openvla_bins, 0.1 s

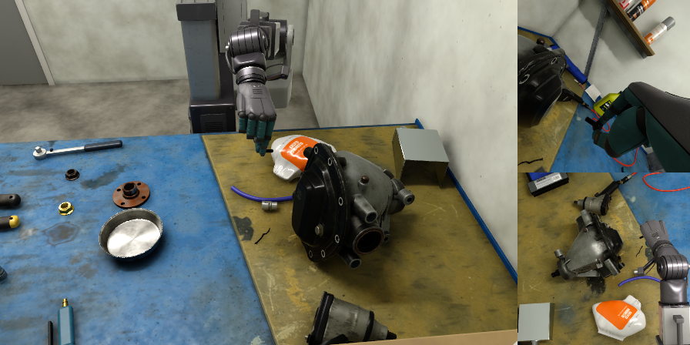R 4 -51 844, -8 93 36, 26 37 -89, 0, tips 15 36 122, 17 59 122, 7 33 70, -8 28 65, -17 31 57. Camera 1703, 0 -73 -69

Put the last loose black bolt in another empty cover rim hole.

142 128 132 128 128 128 0 128 128 128 128 128 128 128 128 128 128 128 128 128 128 128
